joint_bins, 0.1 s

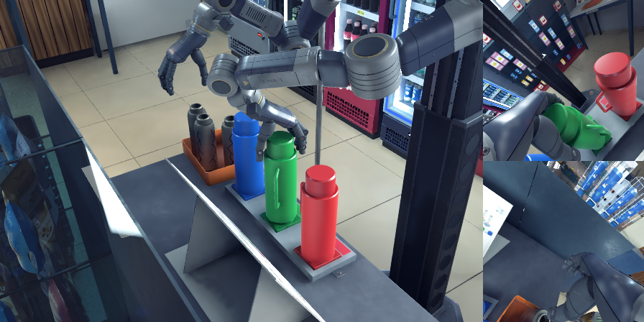R joints 76 39 -57 107 35 -87 7, 464 -394 301, 0 0 -100, 98 -18 0, 79, tips 15 0 124, 21 93 125, 4 93 125, -12 94 121, -27 92 108. L joints -24 73 -82 30 97 -109 -143, 402 -95 216, 0 0 -100, 94 -33 0, 86, tips 15 4 124, 21 -98 125, 4 -97 125, -13 -98 122, -28 -96 106. Torso joints 797. Base. Camera 1020 658 844, -46 -69 -55, -81 59 -6

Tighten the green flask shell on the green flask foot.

128 128 128 128 128 128 128 207 128 128 128 128 128 128 128 128 128 128 128 128 128 128 128 142 124 132 143 135 141 162 229 128 128 128 128 128 128 128 128 128 128 128 128 128 128 128 128 128 128 128
